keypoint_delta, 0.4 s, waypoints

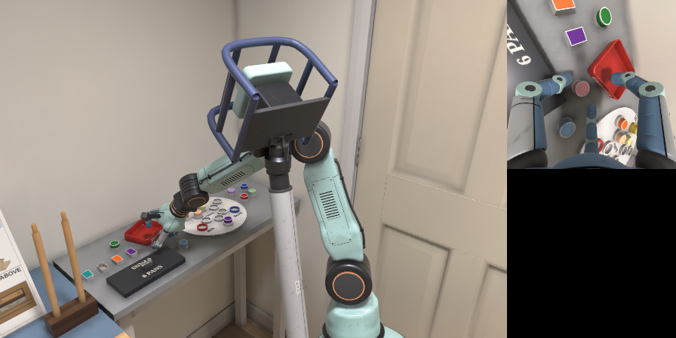R -298 738 1101, -53 78 32, 10 -32 94, 65, tips 0 -41 147, 35 20 147, -35 20 147. Base. Camera 787, 0 42 91, 100 0 0

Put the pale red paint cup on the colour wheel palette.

R498507501501494516499504487t500512500i490494500m510494500 B500500500
